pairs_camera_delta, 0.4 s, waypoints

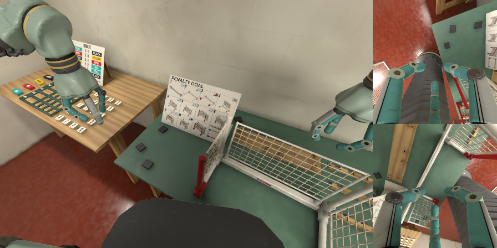R 374 34 402, 0 70 72, -55 60 -58, 44, tips 0 -30 146, 26 15 146, -26 15 147. L -277 -27 468, 0 70 72, 29 -69 66, 44, tips 0 30 147, 26 -15 147, -26 -15 147. Base. Head 8 46. Camera 714, -1 -69 -72

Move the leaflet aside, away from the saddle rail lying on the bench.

R: position x=-9 y=-3 z=-2 rotation rx=-0.1 ry=+0.5 rz=-0.5 grip=-1 index index_x=+0 index_y=+0 index_z=+0 middle middle_x=+0 middle_y=+0 middle_z=+0 | L: position x=-9 y=+1 z=+2 rotation rx=+0.0 ry=+0.4 rz=-0.5 grip=-1 thumb thumb_x=+0 thumb_y=+0 thumb_z=+0 index index_x=+0 index_y=+0 index_z=-1 middle middle_x=+0 middle_y=+0 middle_z=+0 | base forward=+27 left=+76 turn_left=+8.0
